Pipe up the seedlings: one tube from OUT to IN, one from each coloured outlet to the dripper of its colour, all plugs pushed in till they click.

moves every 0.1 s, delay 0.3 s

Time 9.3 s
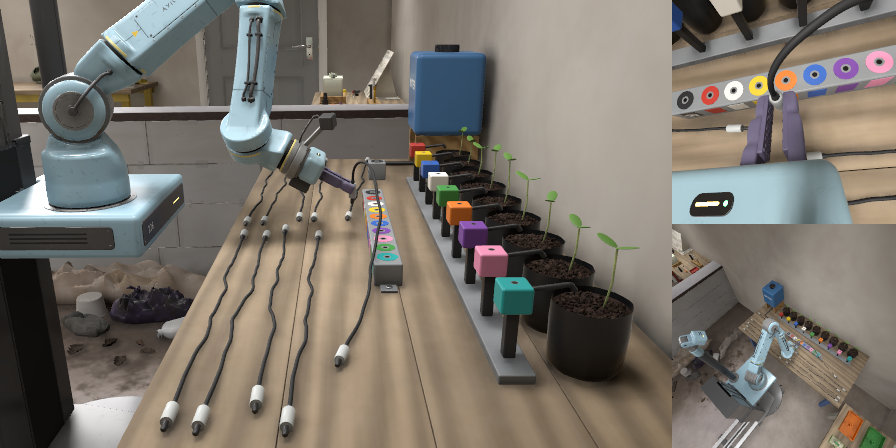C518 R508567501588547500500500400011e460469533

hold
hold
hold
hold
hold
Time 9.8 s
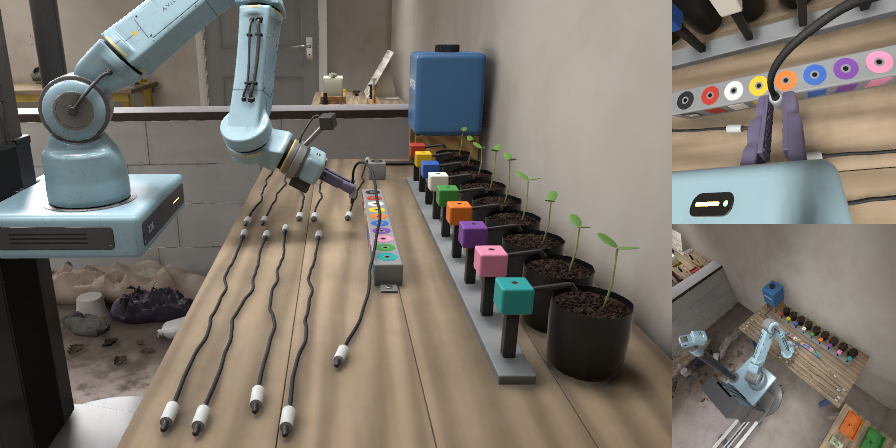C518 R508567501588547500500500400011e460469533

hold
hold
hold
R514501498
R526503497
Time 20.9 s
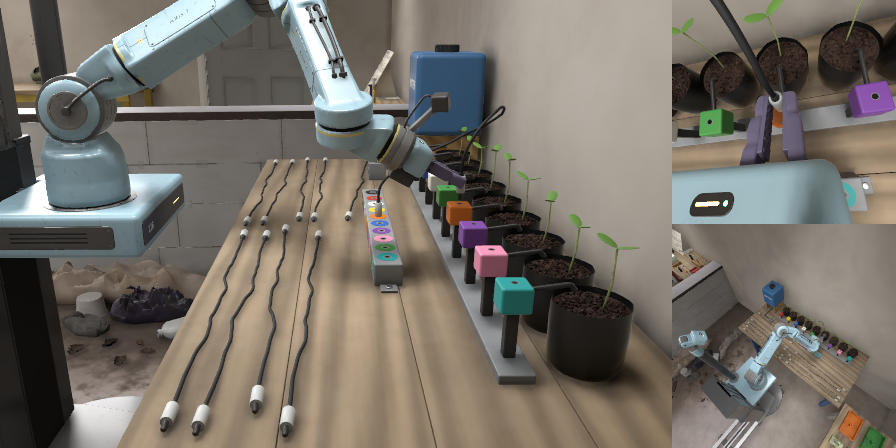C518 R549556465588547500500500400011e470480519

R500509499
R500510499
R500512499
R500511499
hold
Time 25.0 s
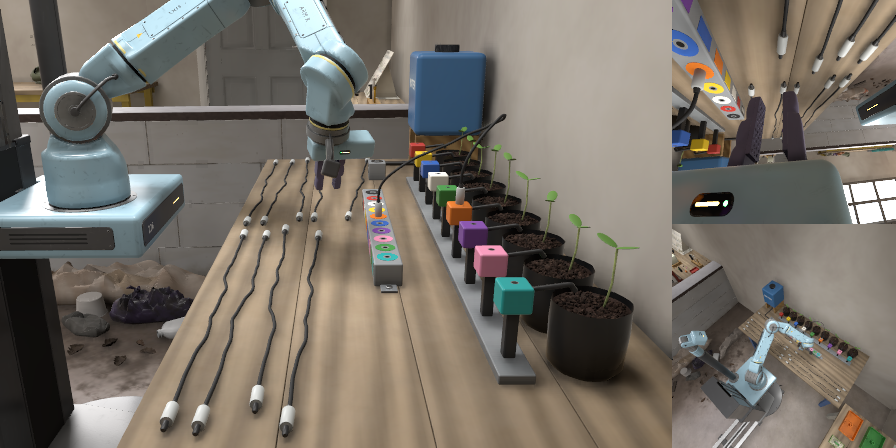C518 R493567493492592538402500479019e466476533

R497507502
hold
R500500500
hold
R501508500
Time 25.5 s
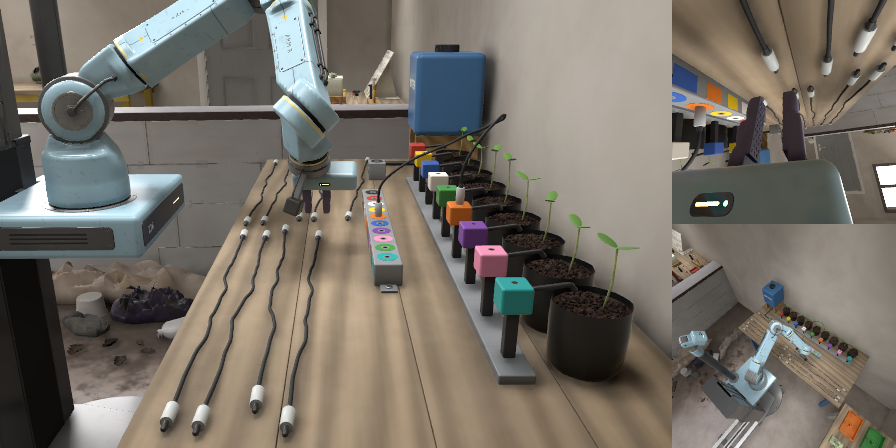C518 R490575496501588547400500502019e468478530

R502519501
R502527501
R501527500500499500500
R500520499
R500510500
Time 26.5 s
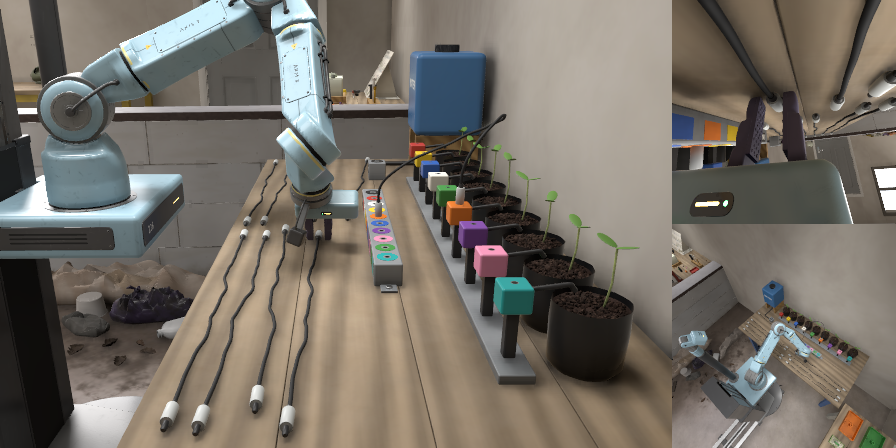C518 R490588496501589547400500501019e473487529

hold
hold
hold
hold
hold
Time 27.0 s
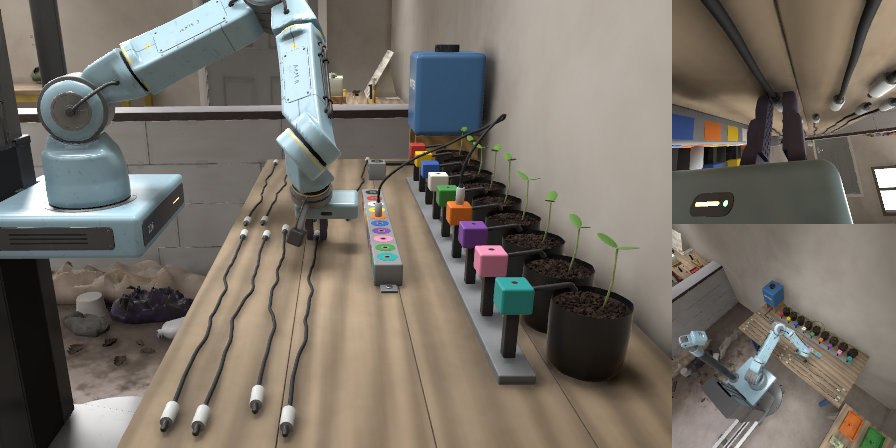C518 R490588496501588547400500501011e473487529

R500489500500496500500e498496505
R500479500499491500500
R500479499497484500500
R500485498496477500500
R502488498495474499500
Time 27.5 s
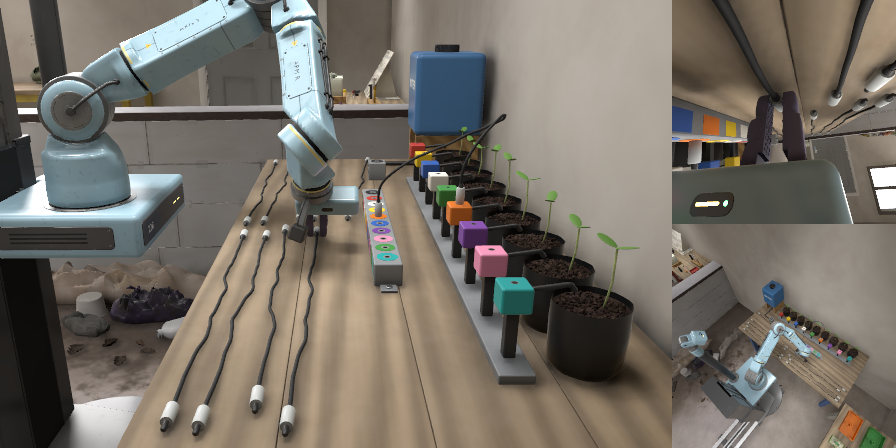C518 R490583496498589546400500495011e472485531

R502489497494474498500
R503489496493474497500e497503521
R505489495492474496500
R506490495491475494500
R507490494491476492500
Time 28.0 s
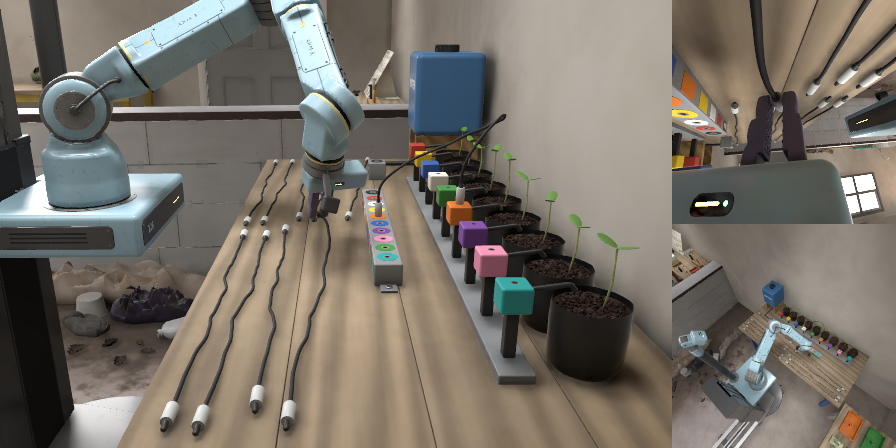C518 R491576494483593531413500451011e470484539

R507491493490477490500
R508491492490478488500
R509491493490479486500e490497520
R510492493491480485500e489496518
R510493493491481483500e489492512
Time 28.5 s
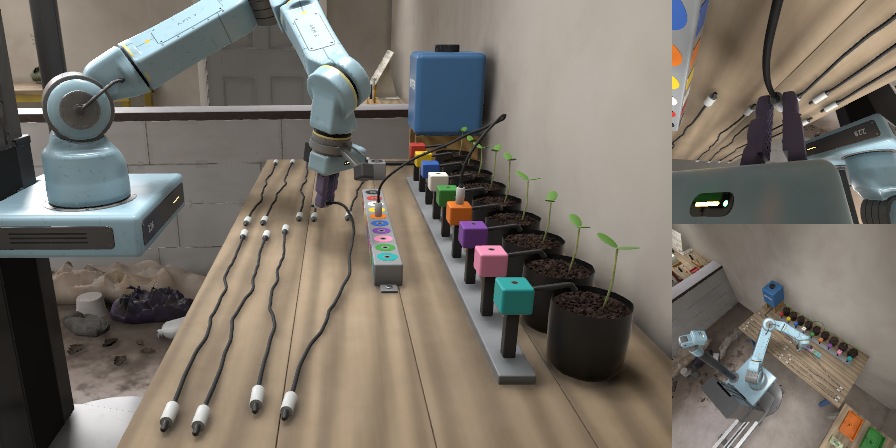C518 R495571491490599507443500418011e466483550

R510492492492483480500e489488507
R509492493493485479500
R510493493494485478500
R509494493495487477500e495488492
R509494493495489476500
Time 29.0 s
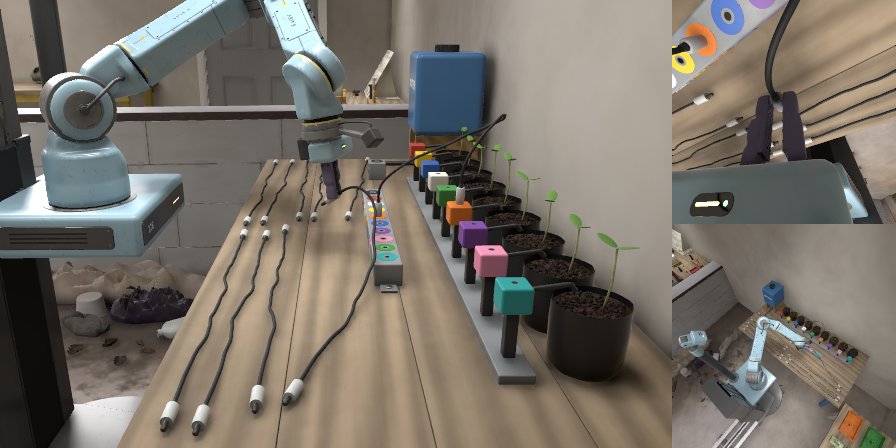C518 R500566487524597494473500404011e460478556

R509495494496491476500e501491481
R509497493497492475500e504489469
R508501493498493475500e509494463
R507504493498494475500
R506506493499495477500
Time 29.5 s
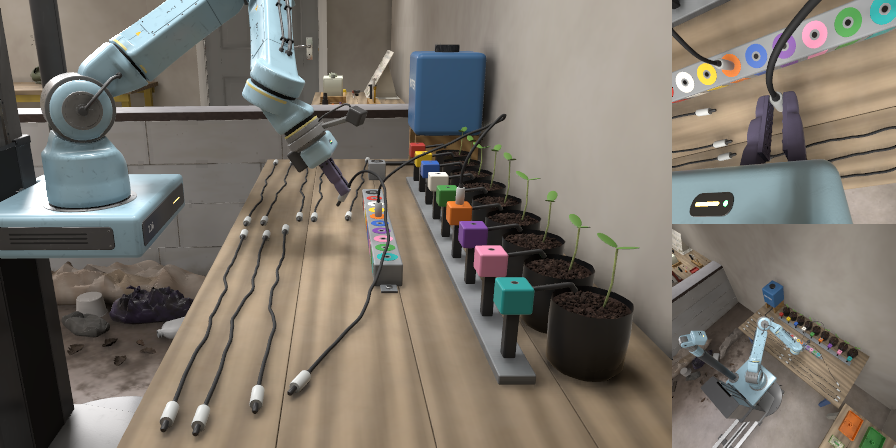C518 R505564483564577495492500400011e459473547

R505509494499496480500
R503507496500498487500
R501504498500499494500
hold
hold
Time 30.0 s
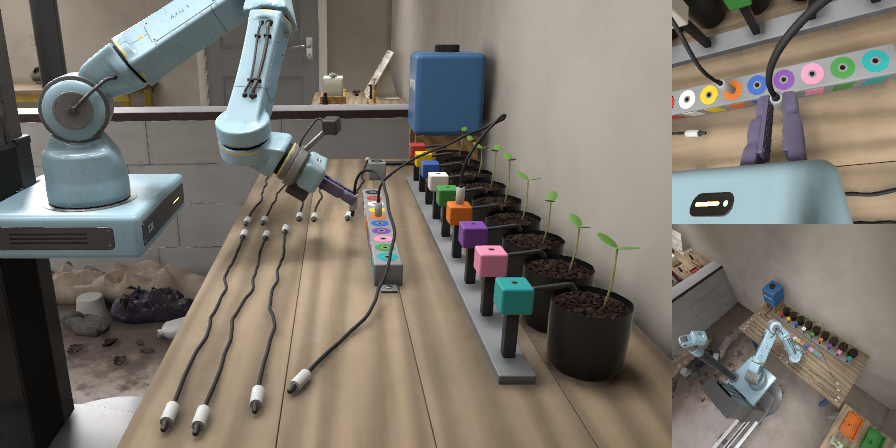C518 R508567480588548500499500400011e468478530

hold
hold
hold
hold
hold
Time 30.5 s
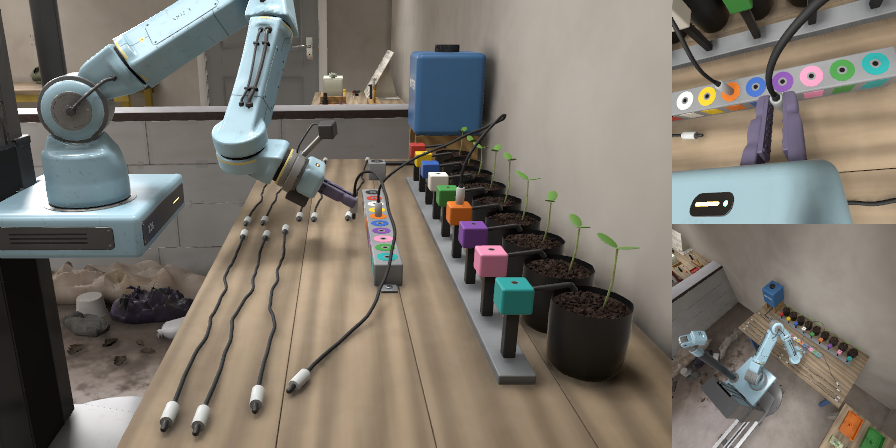C518 R508567480588547500500500400011e469479529

hold
hold
hold
hold
hold
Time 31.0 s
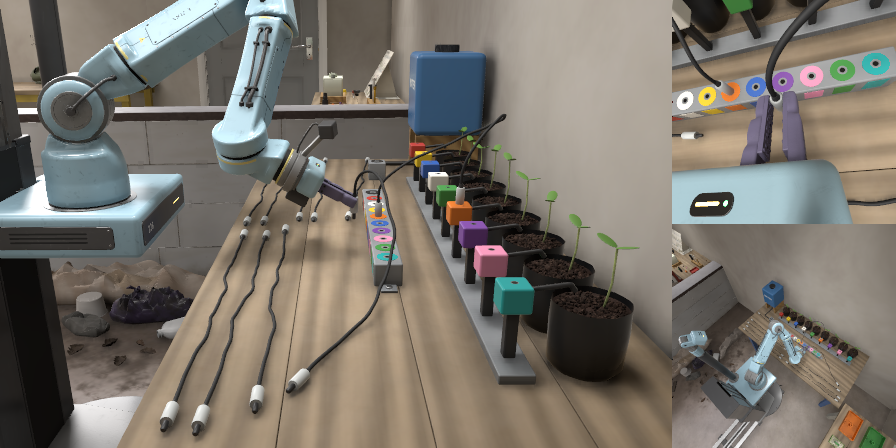C518 R508567480588547500500500400011e469479529

hold
R513500500
R526501500
R528506500
R522510499
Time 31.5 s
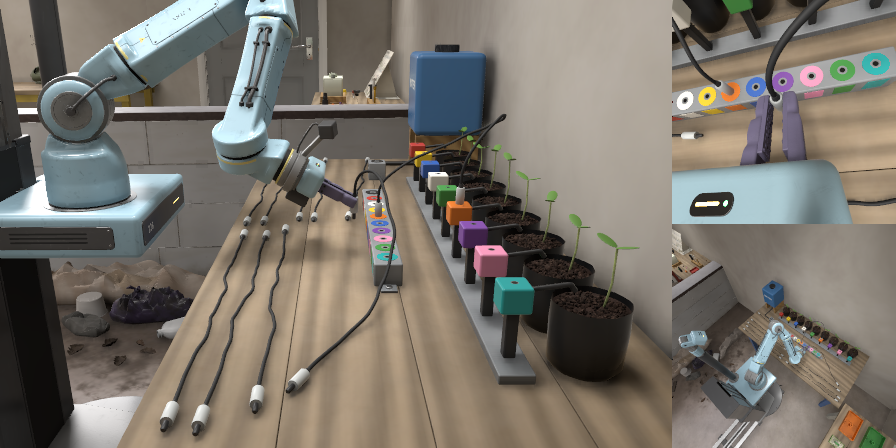C518 R510567480588547500500500400011e469479530

R513510500
R504508500
R500506500
R500508500
R500509500
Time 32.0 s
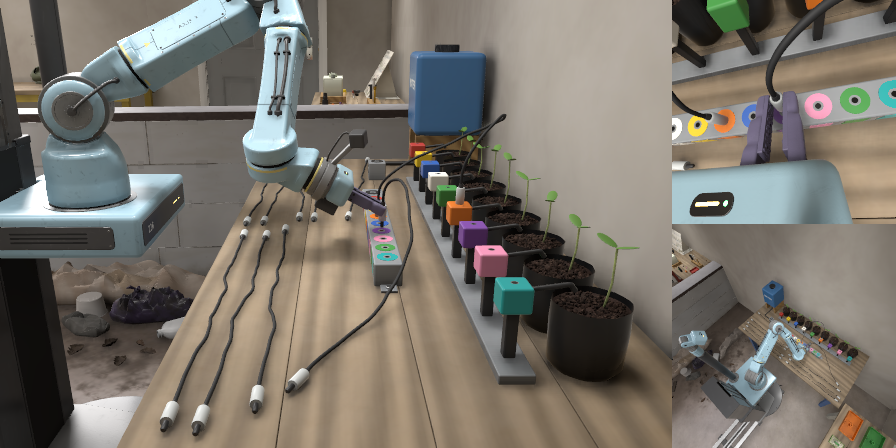C518 R520571480588547500500500400011e472485532

R499509499
R500510499
R500511499
hold
hold
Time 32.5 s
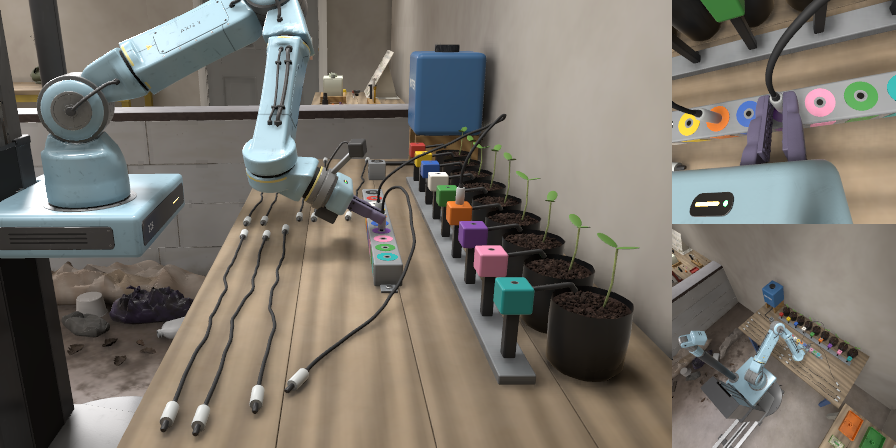C518 R520575480589546500500500400011e473488530

R500503499
R500499499
hold
R500499499
hold
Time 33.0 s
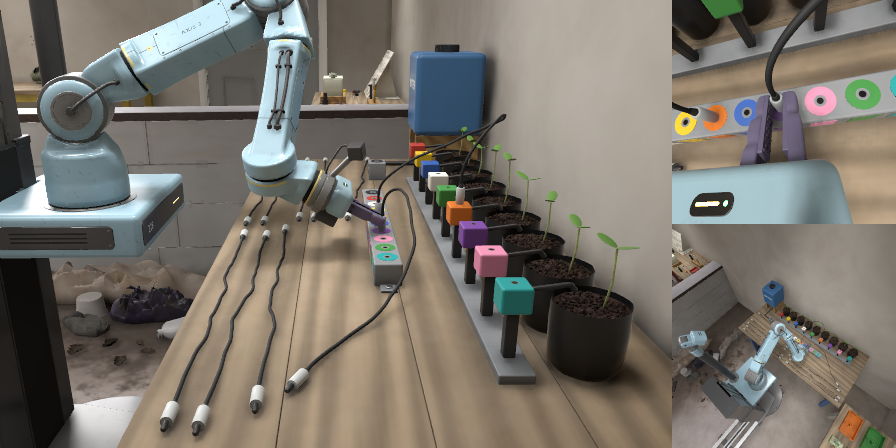C518 R520575480589546500500500400011e473488530

hold
R500499499500500500514
R500499499500500500508
R500499500
hold
R494496500
R483488498500500502500
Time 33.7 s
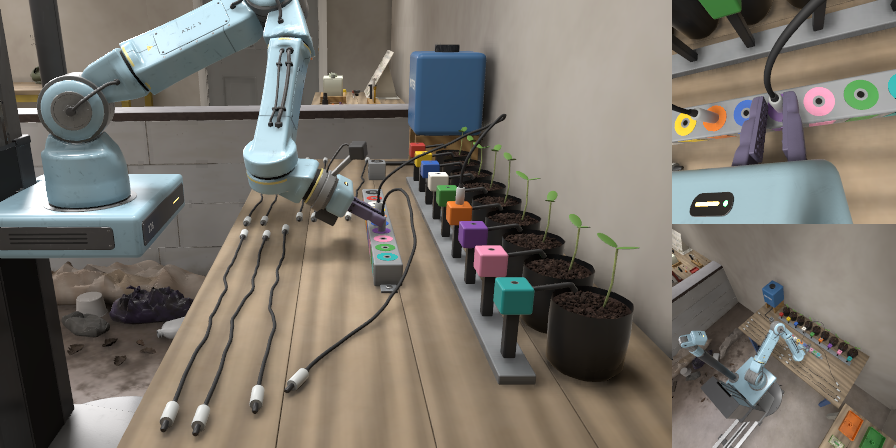C518 R520575480588547500500500400019e473488531

R477483494500500508500e489482507
R477483489500499516500e490488519
R481487483500499523500e493494520
R487492476500499525500e497497507
R491495470500498525500e501500494
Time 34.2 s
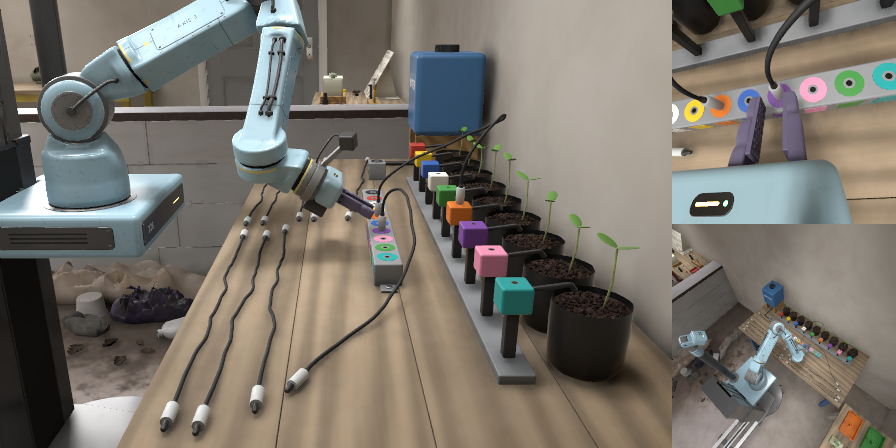C518 R513570478584554500501500400019e470482534

R493497466499497525500e505505486
R494496463499496526500e508509481
R493496460498495527500e511514476
R492496459498494527500e513518472
R492496456497492527500e514522467
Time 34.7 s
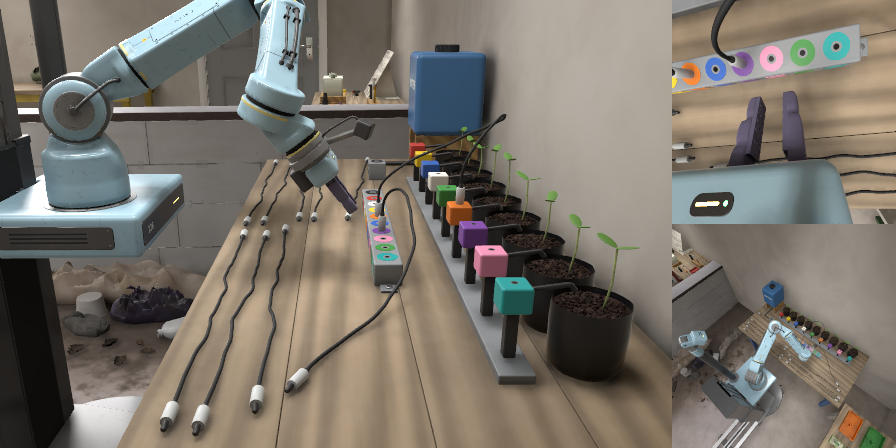C518 R507566466556583503504500400019e470482533

R492496453496490526500e513525463
R492496453495488525500e511526462
R491495451495486523500e508527461
R491495448494483521500
R492495448493482519500
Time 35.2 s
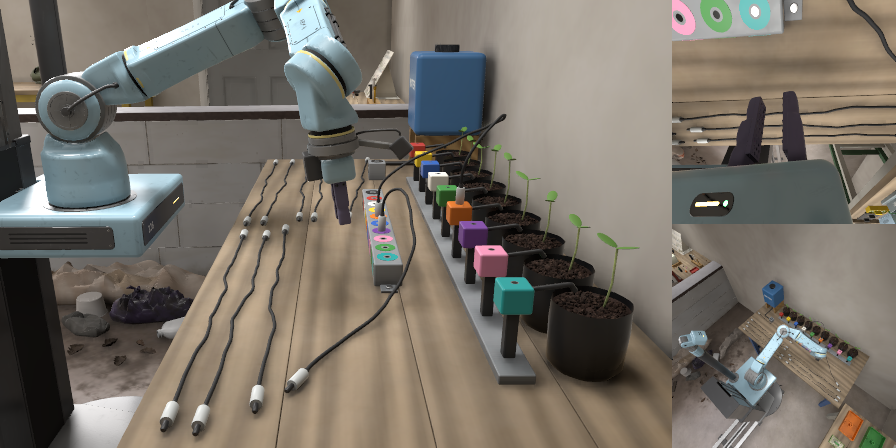C518 R503563440505600501520500402019e477495513

R492495448492479516500
R492496447492477513500
R492499448493476510500
R493504449493474508500
R493513453494473505500
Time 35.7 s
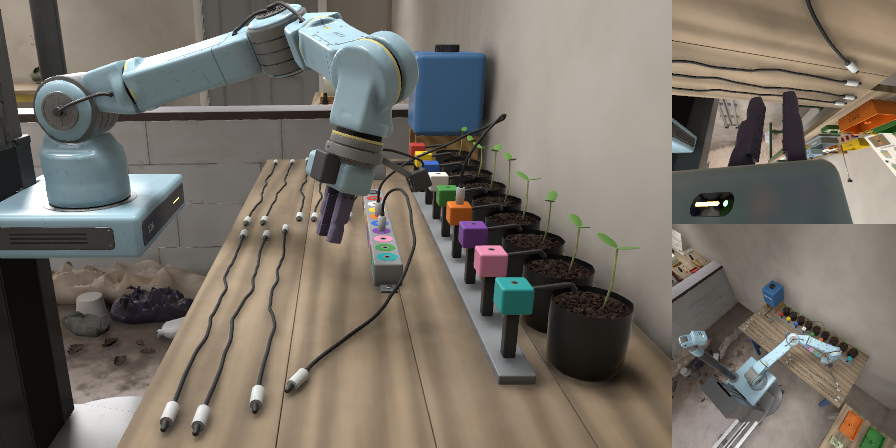C518 R499560412472595483552500415019e479508492

R494521459496473503500e499522486
R495524467497477501500e500520488
R496522474498482500500e499516489
R498512486499490499500
R500505495
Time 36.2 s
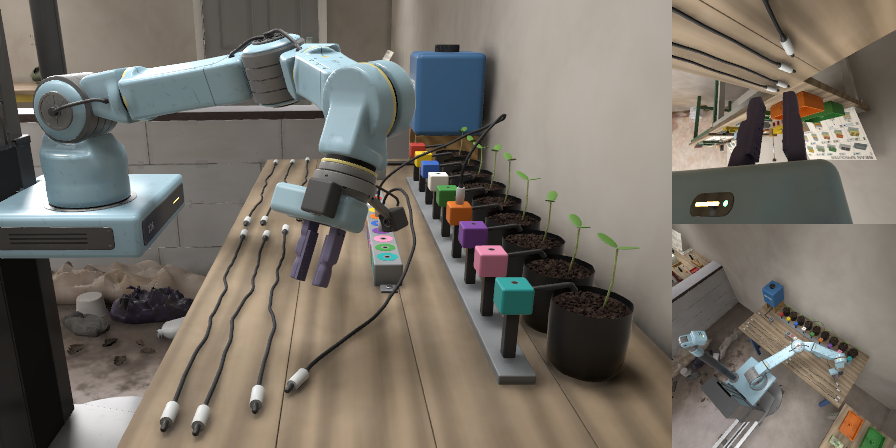C518 R495567387475589461586501448019e477519481

R501500500
hold
R500501500
R499513501
R498528502500501500500
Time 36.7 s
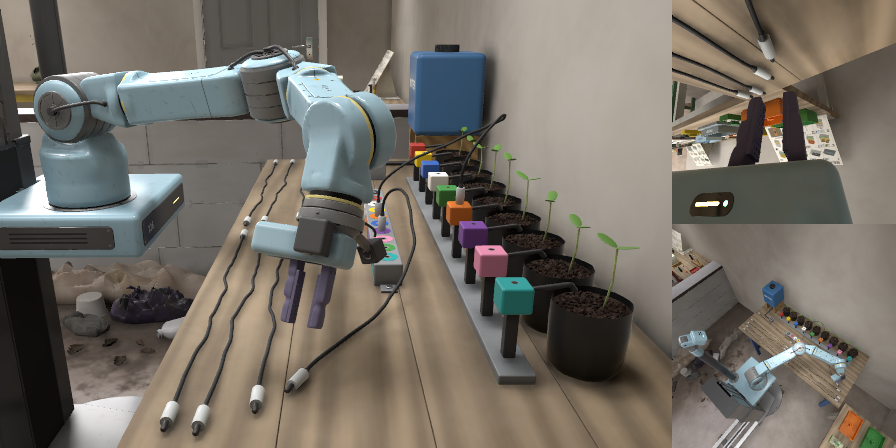C518 R494571382481588457591500459019e477521480

R498536502
R499534501500501500500
R500523500
R500511500
R500502500
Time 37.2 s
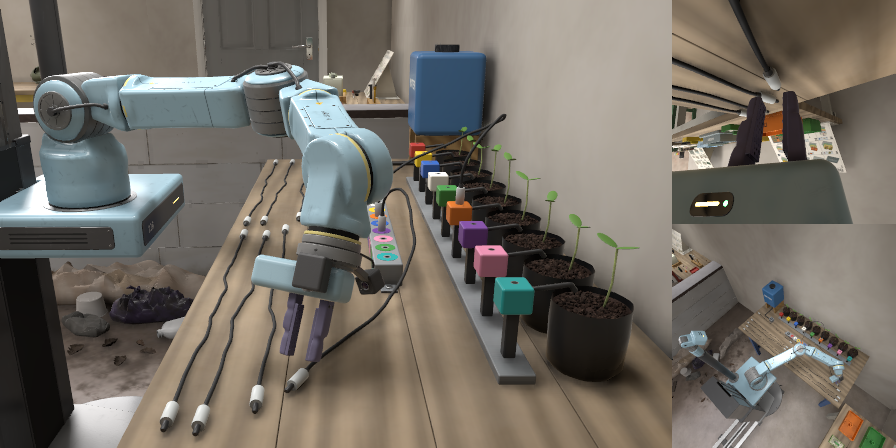C518 R494584382480588457591500458019e478528480

hold
R500500500500500500481
hold
R500500500
hold
hold
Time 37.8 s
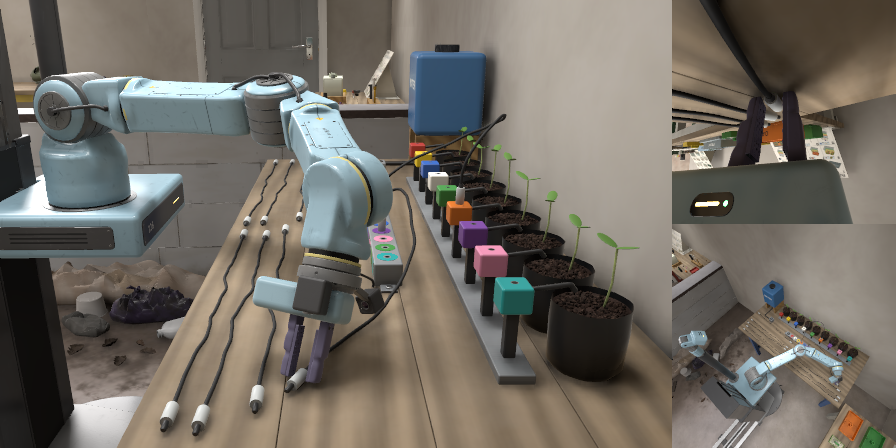C518 R494587382480588457591500458013e478530480

hold
hold
hold
R500487500501501499500
R501473500504503498500
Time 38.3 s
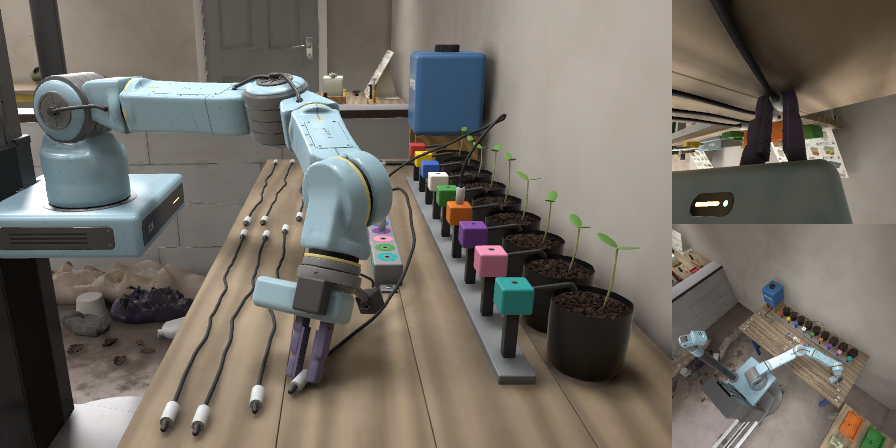C518 R494587382480588457591500458011e478530480

R503462502510508495500
R506459504516513491500
R513459509518515488500
R520461515518516487500
R527468520517516486500
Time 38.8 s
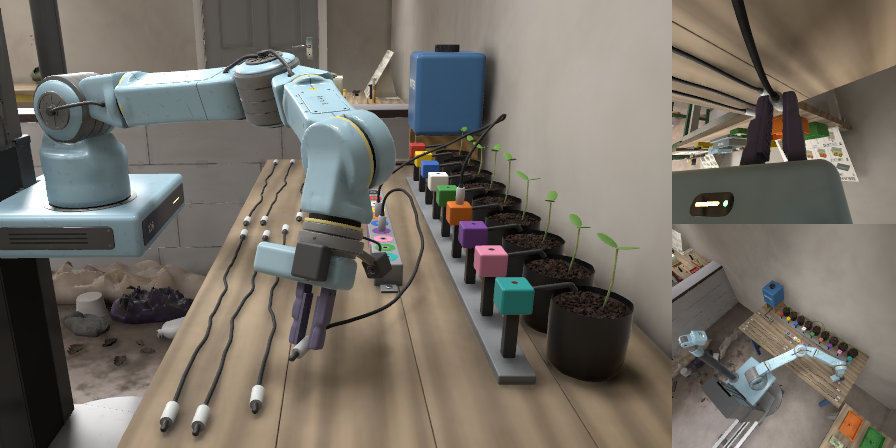C518 R495575383482593468587500450011e476522476

R531472521517515485500
R533474522516515484500
R532474523515515483500
R533475525514516482500
R533476525513516481500
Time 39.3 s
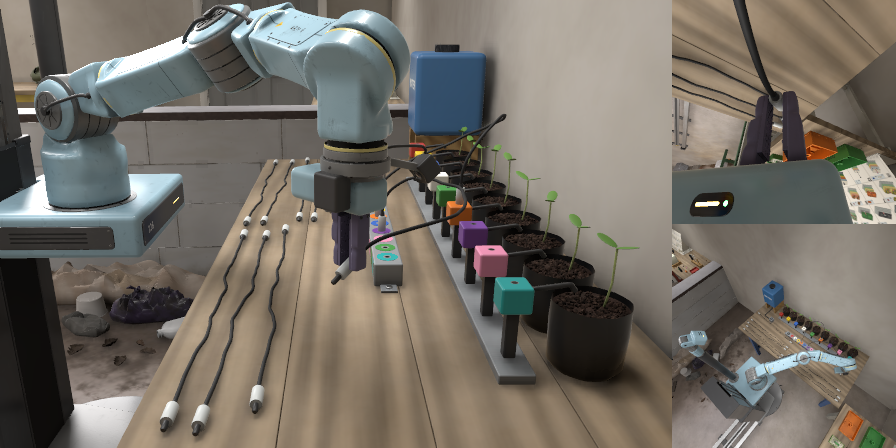C518 R509556393505600504567500426011e463505460

R532479528511516481500
R530481531510515480500
R526486535508514480500
R521491536507515481500e508471543
R515497537506514482500e506474544
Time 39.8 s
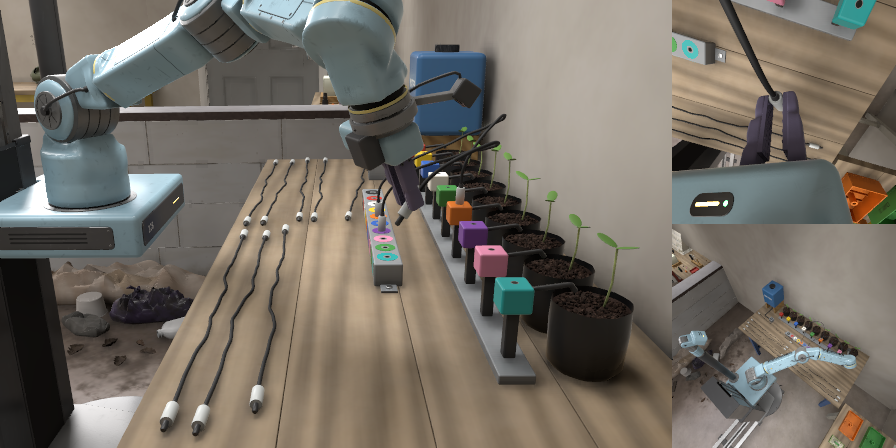C518 R526544408542589519542500409011e462492467

R509502536505513483500e503476541
R508507537504513482500
R510514540503514480500
R509519535501513482500
R508521527500511486500
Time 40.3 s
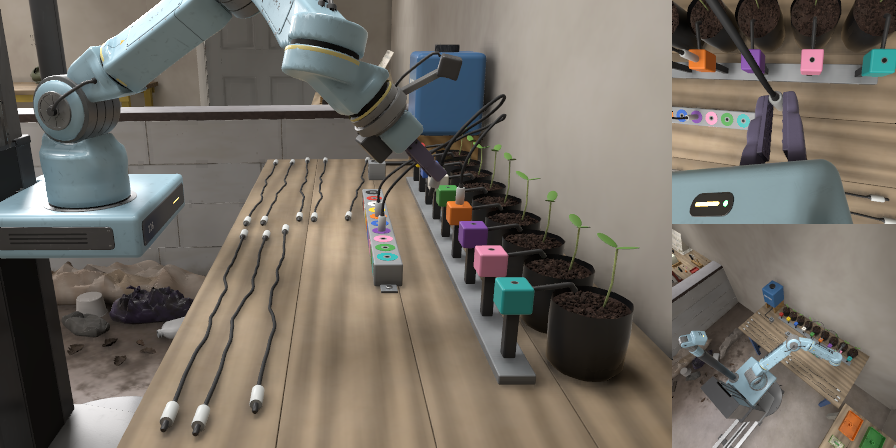C518 R534543428574566513517500401011e465478490

R507517517500508490500
R503508507
R500502502
hold
hold
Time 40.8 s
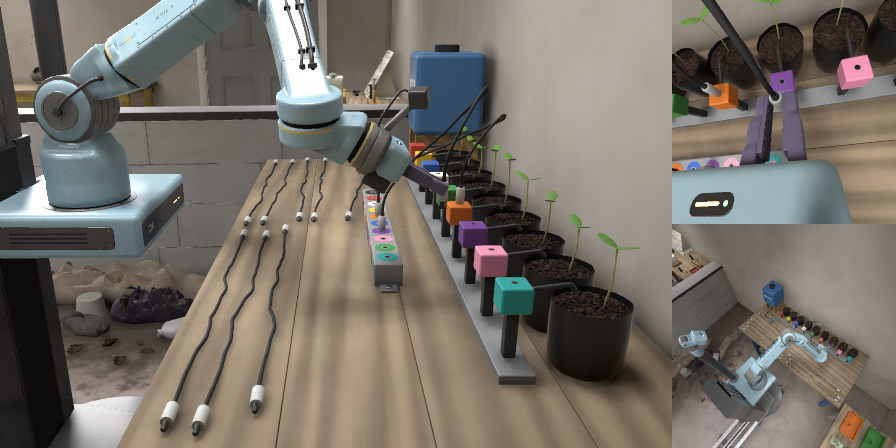C518 R537551441588547500500499400011e467478500

R513501500
R525502500
R528507500
R522510499500500499500
R512509499
R504507500
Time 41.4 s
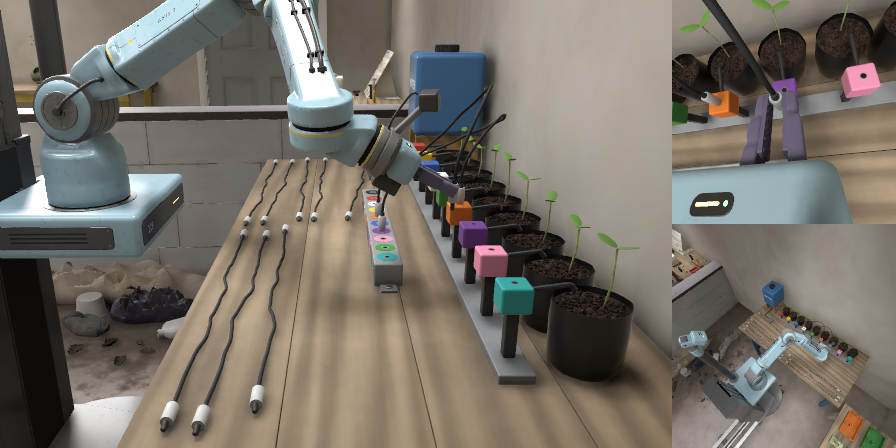C518 R544552441588548500500500400011e470482500

R500507500
R500509500
R500509500
R500510500
R500511500
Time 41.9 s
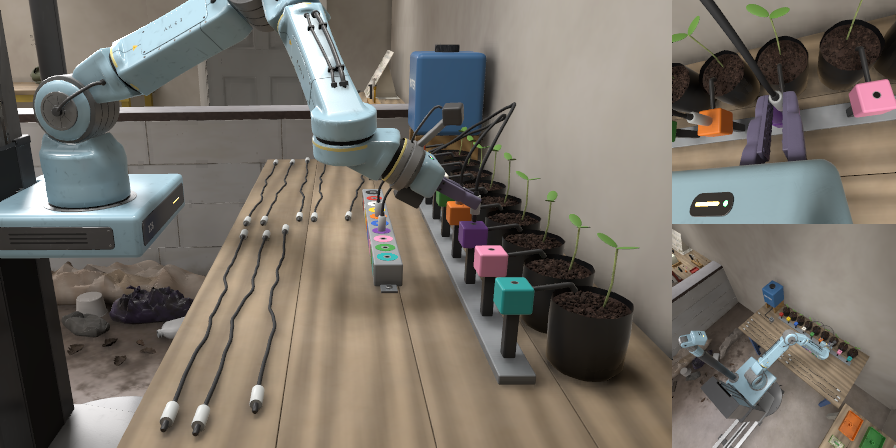C518 R549557441588547500500500400011e472487499

R500512500
R500511499
hold
hold
R500504500
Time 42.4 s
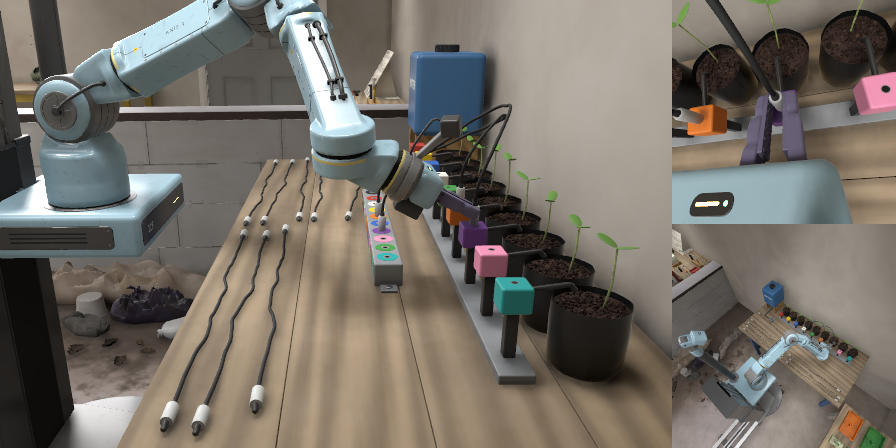C518 R549559441589546500500500400011e473488498

R501500499
R501499499
hold
hold
hold
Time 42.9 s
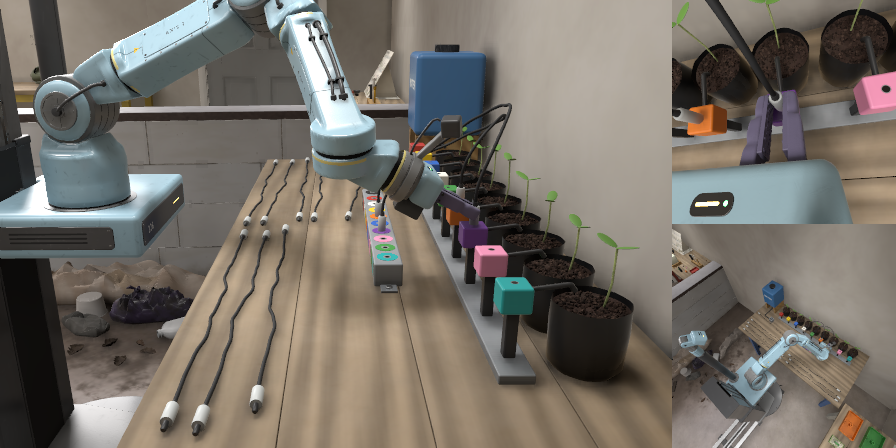C518 R549559441588547500501500400011e473488498

hold
R500499499500501500514
R500499499500501500508
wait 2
R496497500
R485489499500500501500e495488504
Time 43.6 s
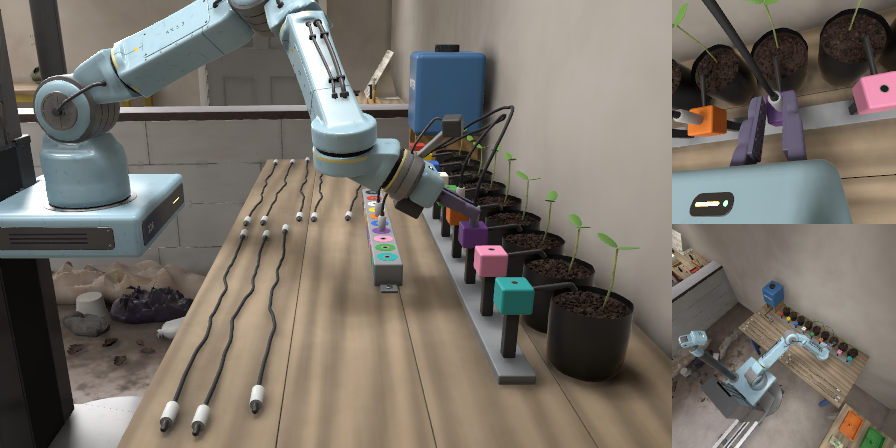C518 R549559440588547500500500400019e472488498

R474482500500502506500
R467481506501505516500
R465483514502509523500
R465487520502511526500e486474542
R465490524503512526500e490484545
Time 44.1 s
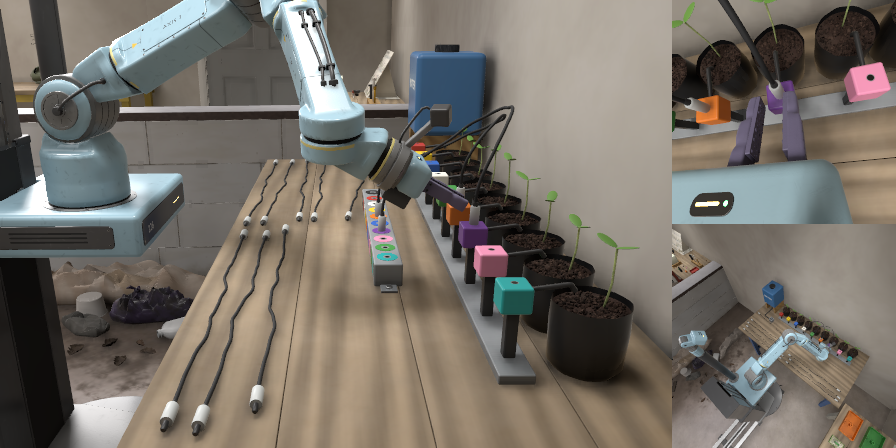C518 R541554440585553498497500400019e469479504

R466492526505514526500e491489543
R465493528506515525500e492493539
R465496529507516524500e494497536
R466499531508517523500
R467503533509518522500
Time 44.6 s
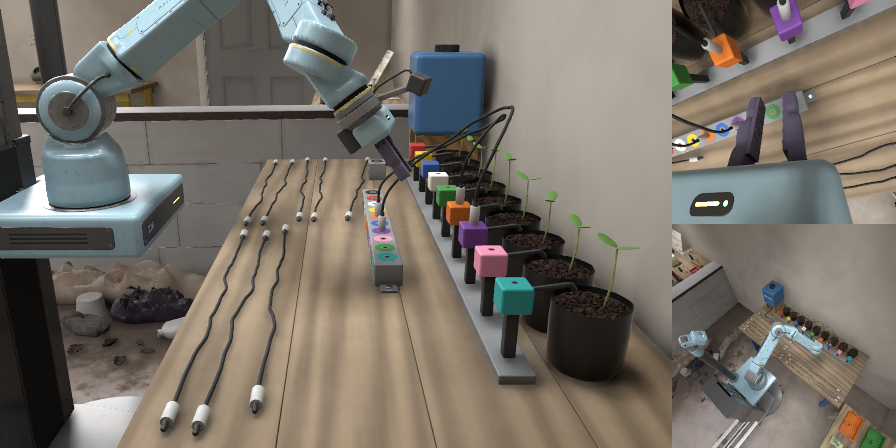C518 R522548452550586488476501403019e462469526

R468506534510519521500
R470509535511520519500
R471511536511521517500
R470512537512522515500
R471512537513523513500
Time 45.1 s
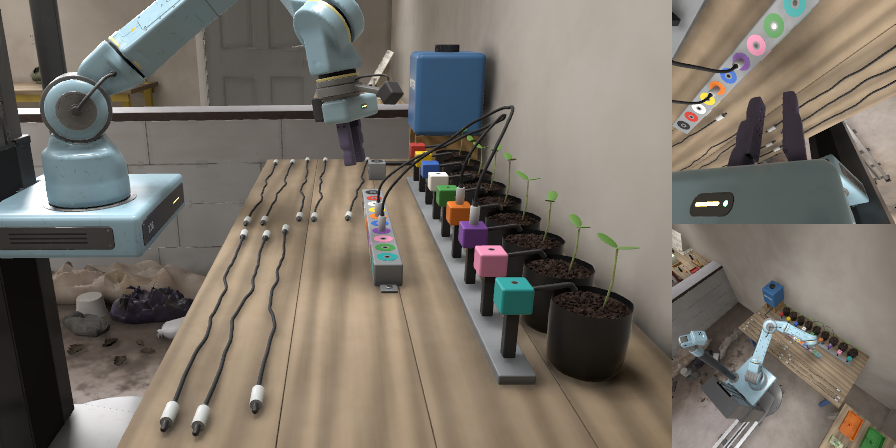C518 R503549469510599494446501416019e460470538

R471514536514524512500e497498504
R473517534513524510500
R475522532513525508500
R477526528513525505500
R480530523512525504500
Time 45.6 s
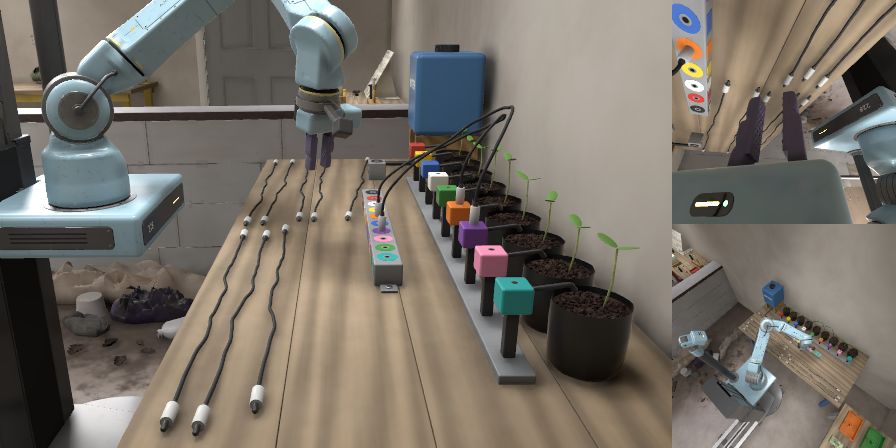C518 R488556489488598518417500445019e458469542

R481532521510525503500
R485529517508520501500e510510492
R489522512505514500500
R495511505502507500500
hold
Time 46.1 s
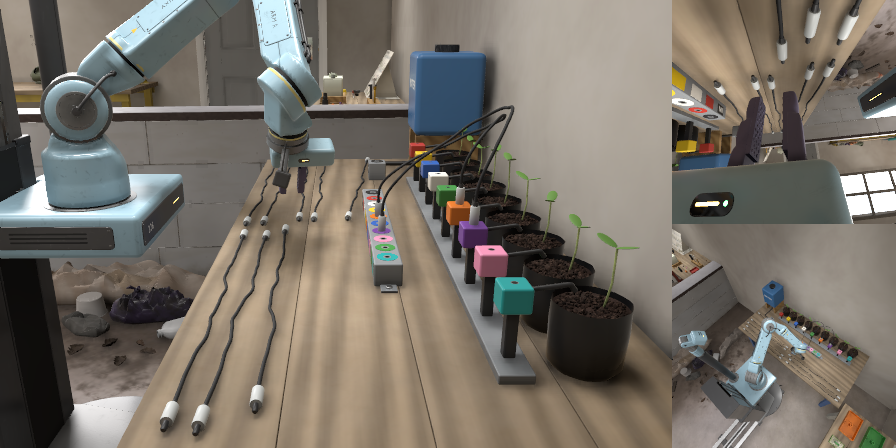C518 R476571502494590543401500488019e462471537

hold
R500511501500499500500
R501523501
R501528500500499500500
R500525500
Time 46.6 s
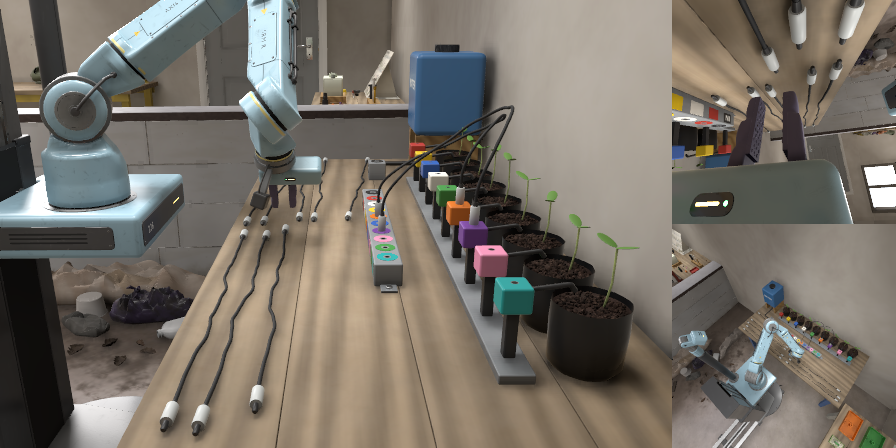C518 R474576504499589546400500497019e464474536

R500517500
R500508500
R500502500
hold
hold
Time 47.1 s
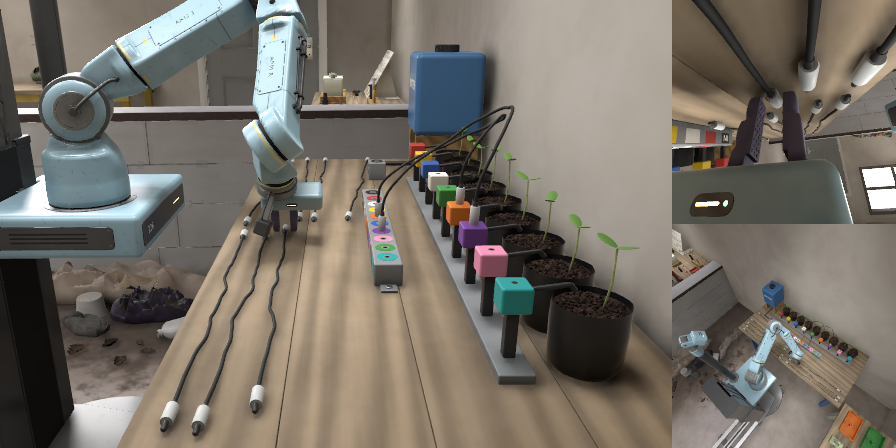C518 R474588504498588547400500496019e469482534

R500500500500500500481
hold
hold
hold
hold
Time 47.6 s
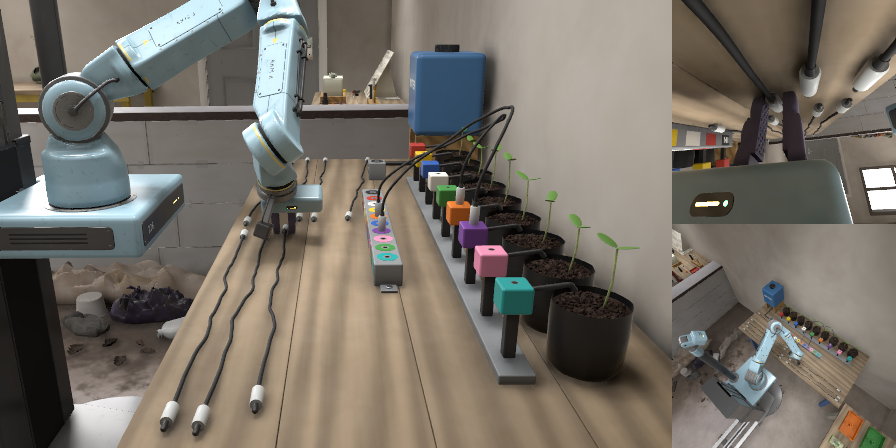C518 R474588504498588547400500496012e470482534

hold
hold
hold
R500487500500496500500e495493507
R501475500499490500500
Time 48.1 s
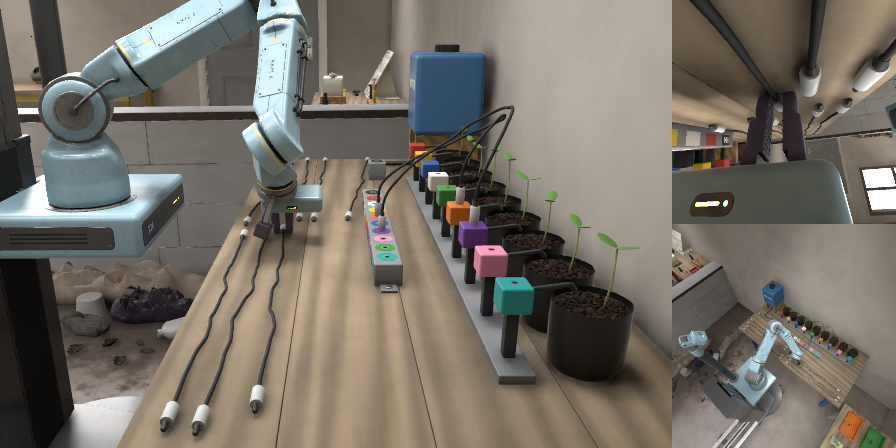C518 R474588504498588547400500496011e470482534

R502473498497482500500
R504478495495475500500
R508482492494472498500
R510485490493472497500e495501518
R513488487492473496500e497504518
